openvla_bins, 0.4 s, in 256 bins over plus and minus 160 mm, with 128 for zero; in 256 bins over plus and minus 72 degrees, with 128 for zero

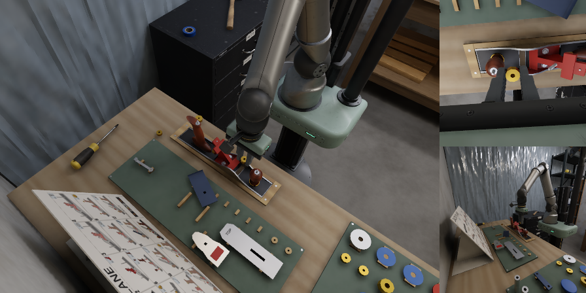R 70 35 821, -3 57 82, -78 -53 34, 20. Base. Camera 1639, 3 -57 -82

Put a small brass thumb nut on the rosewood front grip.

158 143 139 128 128 128 0 128 128 128
